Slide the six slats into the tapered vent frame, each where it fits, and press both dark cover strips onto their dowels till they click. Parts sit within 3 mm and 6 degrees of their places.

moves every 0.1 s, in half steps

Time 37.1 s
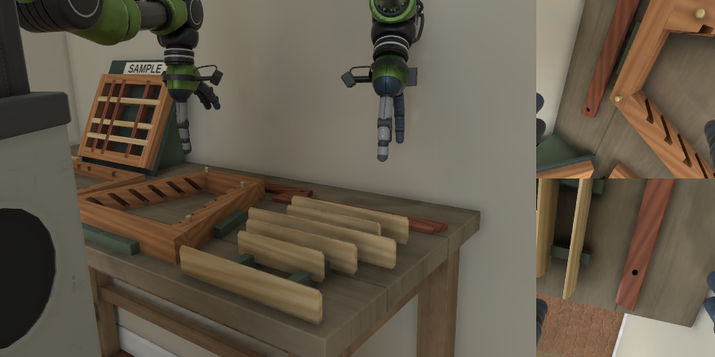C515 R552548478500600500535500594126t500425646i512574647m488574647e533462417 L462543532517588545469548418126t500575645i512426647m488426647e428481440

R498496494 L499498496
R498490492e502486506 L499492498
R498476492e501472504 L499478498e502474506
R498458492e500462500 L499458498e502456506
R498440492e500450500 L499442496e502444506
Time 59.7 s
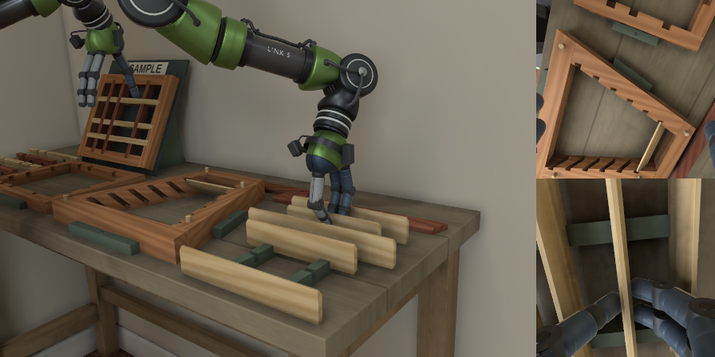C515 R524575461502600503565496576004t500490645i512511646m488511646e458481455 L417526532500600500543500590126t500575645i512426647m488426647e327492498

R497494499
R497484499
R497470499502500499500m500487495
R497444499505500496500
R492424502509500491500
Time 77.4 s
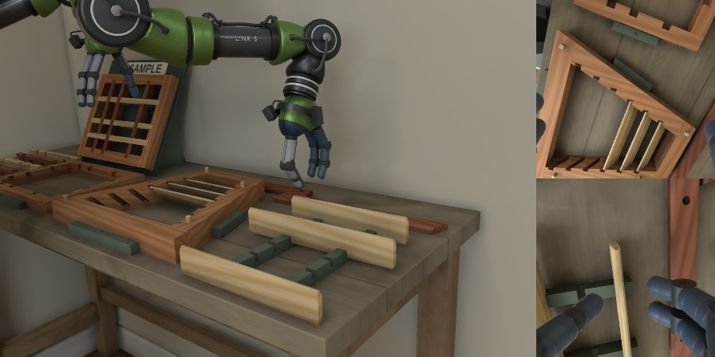C515 R516562482511598514564482575036t500473646i512526647m488525647e442488456 L417525532500600500543500590126t500575645i512426647m488426647e327492498

R510504489497500499500t500504500i500495500m500495500
R525510478492500502500t500505500i500494500m500494500
R549522458486502504500t500505500
R565532446482502504500t500505500i500494500m500494500
R572542441480502505500t500505500i500494500m500494500
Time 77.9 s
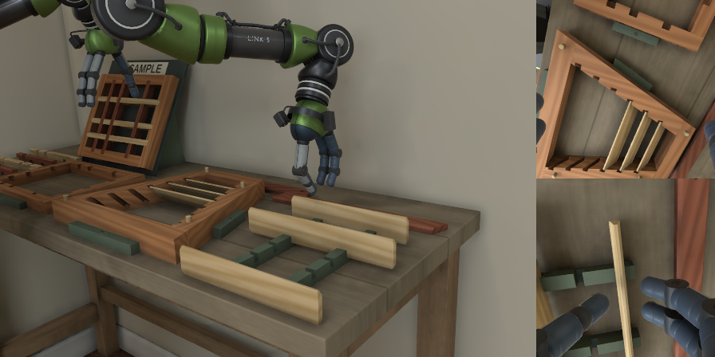C515 R522565478510599508564487575024t500478646i512520647m488520647e450485458 L417525532500600500543500590126t500575645i512426647m488426647e327492498

R566548443482500504500t500505500i500494500m500494500
R545548459486500502500t500505500i500494500m500494500
R522544477t500505500i500494500m500494500
R506530489t500505500i500494500m500494500
Rt500505500i500494500m500494500
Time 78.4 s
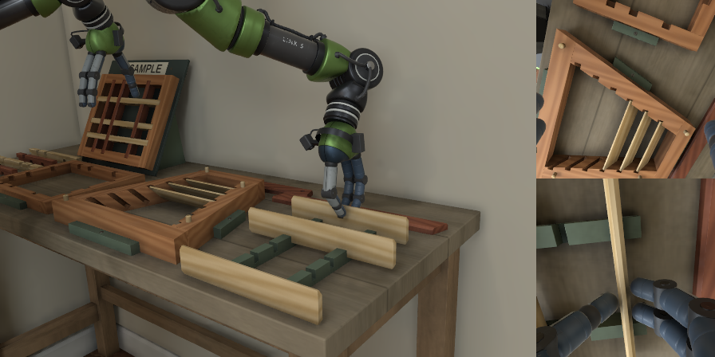C515 R532574470508600500565495576008t500486646i512512647m488511647e466475461 L417526532500600500543500590126t500575645i512426647m488426647e327492498

Rt500505500i500494500m500494500
Rt500503499i500497499m500497499
Rt500509496i500493496m500492496
Rt500514493i500488494m500488494
Rt500516492i500487494m500486493
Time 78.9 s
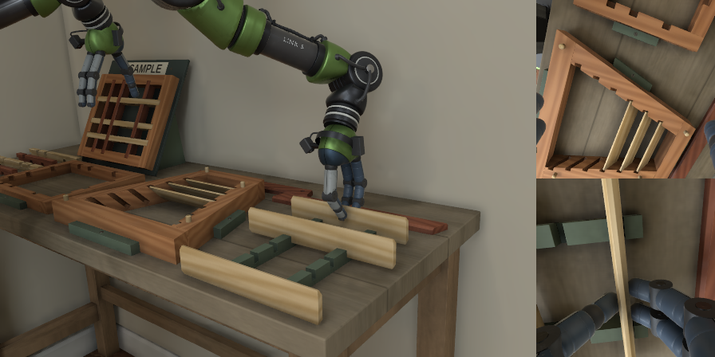C515 R532575470509600499565495576005t500488646i512510647m488509647e467474461 L417525532500600500543500590126t500575645i512426647m488426647e327492498

Ri500486494
hold
Rm500486494
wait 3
R495484498
R495470498
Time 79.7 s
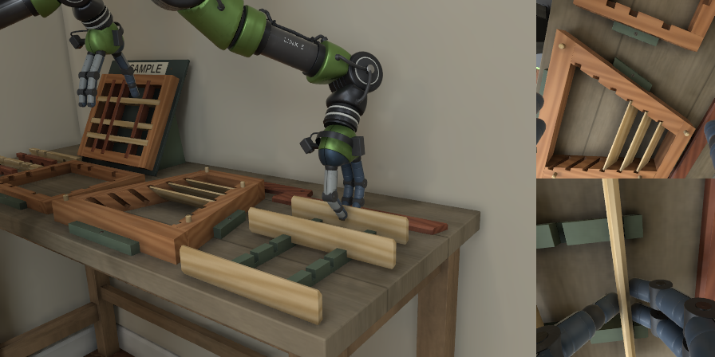C515 R532575470508600499565495576003t500489645i512509647m488509647e466475461 L417526532500600500543500590126t500575645i512426647m488426647e327492498

R495444498503500497500
R493426499508500494500
R469412505515500489500
R441412511519500485500
R404434520520500482500
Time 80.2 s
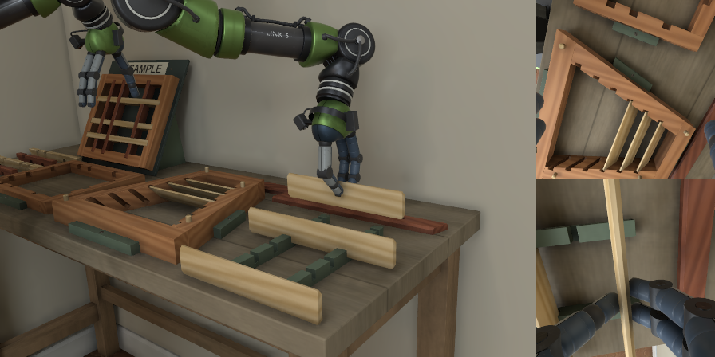C515 R529562471513599505564488575003t500489645i512509647m488509647e452484457 L417525532500600500543500590126t500575645i512426647m488426647e327492498

R378462527520500482500
R361486533520500482500
R356498535518500483500
R354502536520500482500
R353502534521500484500
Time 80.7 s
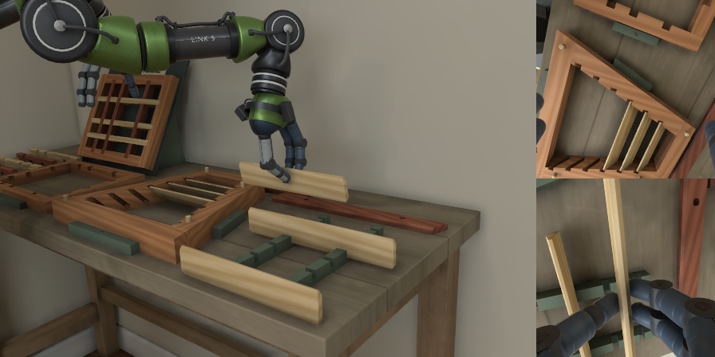C515 R507558476524596516562472573003t500489645i512509647m488509647e422492448 L417525532500600500543500590126t500575645i512426647m488426647e327492498

R353504534521500484500
R356504535521500484500
R362504545521500484500
R374504560521500484500
R391506579523500483500
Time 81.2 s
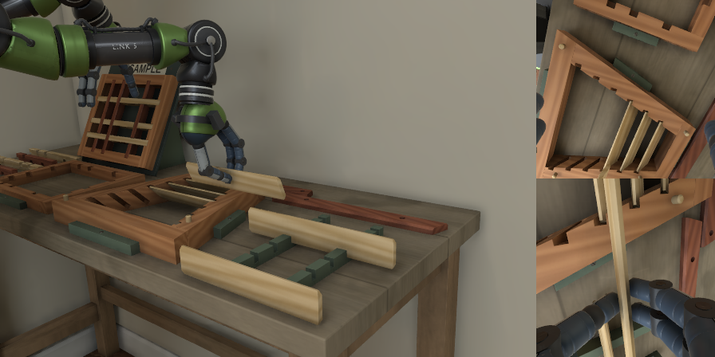C515 R478559485535589529558455568003t500489645i512509647m488509647e397490434 L417525532500600500543500590126t500575645i512426647m488426647e327492498

R404506588521498484500
R401506557517498485500
R386504515515498489500
R369504483515500489500
R361504476515500489500
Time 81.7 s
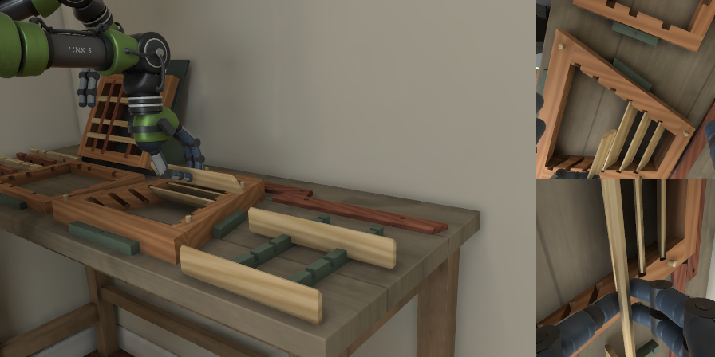C515 R458560495544581539553442562003t500489645i512509647m488509647e393486416 L417526532500600500543500590126t500575645i512426647m488426647e327492498

R366508491517500488500
R384516511517498488500
R426526525
R465532529
R491528524
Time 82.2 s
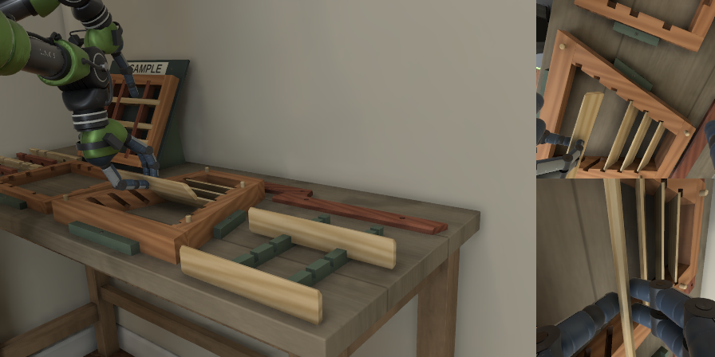C515 R438563496549574546548433557003t500489645i512509647m488509647e407481400 L417525531500600501543499590126t500575645i512426647m488426647e327492498

hold
hold
hold
hold
hold
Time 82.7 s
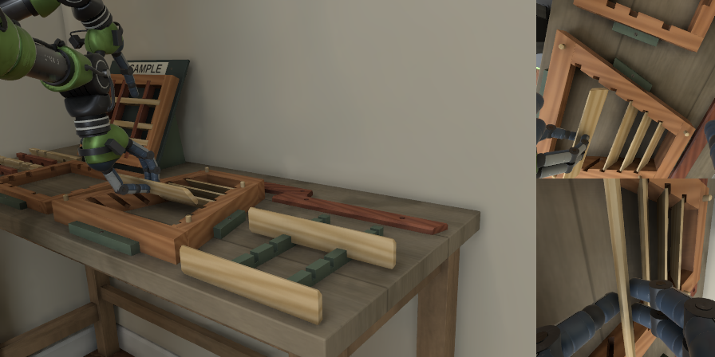C515 R438565498549574546548433557003t500489645i512509647m488509647e407482402 L416525532500600500543500590126t500575645i512426647m488426647e327492498

hold
Rt500514494m500485493
R499500503
hold
hold
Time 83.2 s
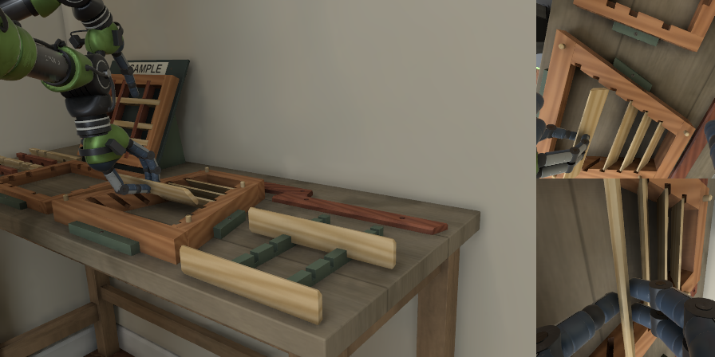C515 R439565498549574546548433557003t500489645i512509647m488509647e407482402 L417525532500600500543500590126t500575645i512426647m488426647e327492498

hold
R503504501503496503500
R504506505507492506500
R508512507507490506500
R510512508
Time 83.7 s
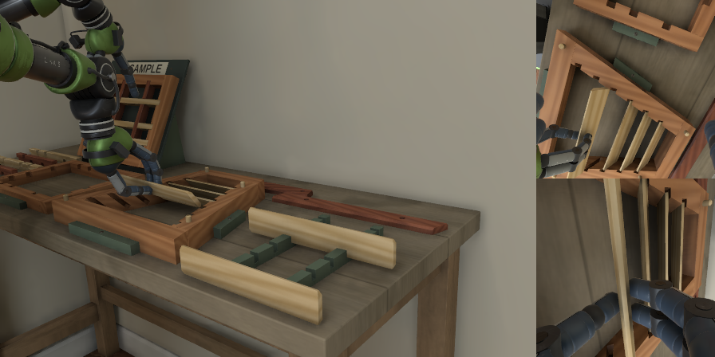C515 R439567499545574550548433557003t500489645i512509647m488509647e404482403 L417525532500600500543500590126t500575645i512426647m488426647e327492498

R512512508
R511510504
R508510503499502498500
R505512506496506495500
R503516512495506494500
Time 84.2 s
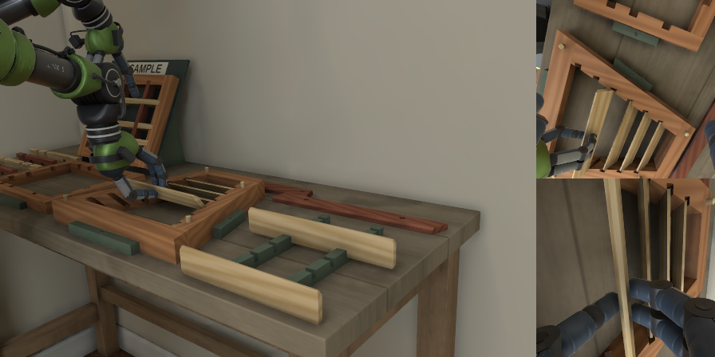C515 R441569500546574549547433557003t500489645i512509647m488509647e403483405 L417525532500600500543500590126t500575645i512426647m488426647e327492498

R505522515495506494500
R509528520
R514534522
R518536525
R518534520
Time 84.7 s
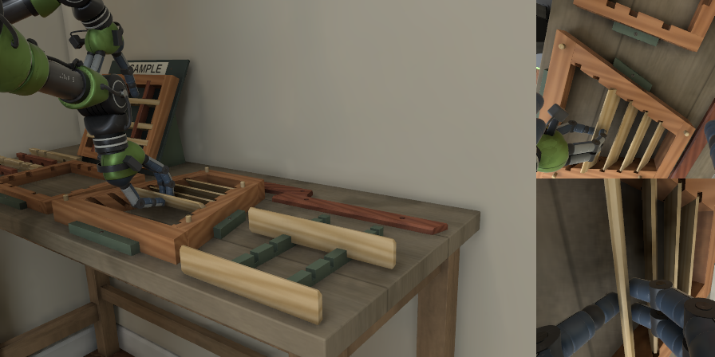C515 R444575504549574547547433557003t500489645i512509647m488509647e405486411 L417525532500600500543500590126t500575645i512426647m488426647e327492498

R514524516
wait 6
R497498497
hold
hold
hold
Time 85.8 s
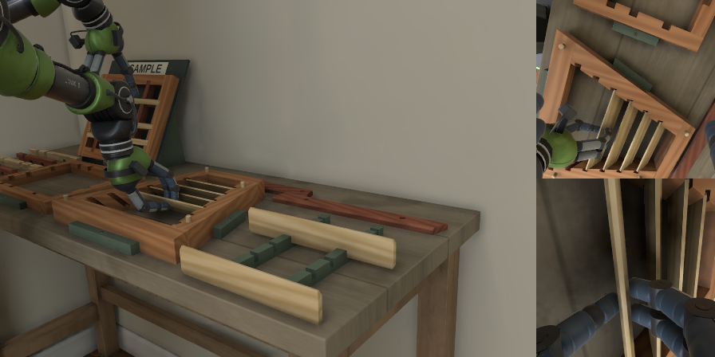C515 R445577506548574547547433557003t500489645i512509647m488509647e405487415 L417525532500600500543500590126t500575645i512426647m488426647e327492498

Rt500511495i500489495m500489495
R496496495t500504499i500496499m500496499
R488482488t500499500i500501500m500501500
R480468476498500501500t500498500i500502500m500502500
R477452451495500504500t500497500i500503500m500503500
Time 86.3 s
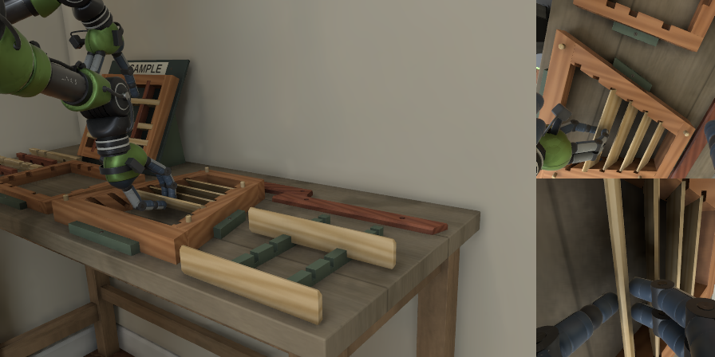C515 R444575504548574547547433557008t500486645i512511647m488511647e405487413 L417526532500600500543500590126t500575645i512426647m488426647e327492498

R486442427491500509500t500496500i500504500m500504500
R515450412487500515500t500488500i500513500m500513500
R548462417482500519500i500514499m500514499
R582476454482500519500t500491500i500511499
R606484495485500516500
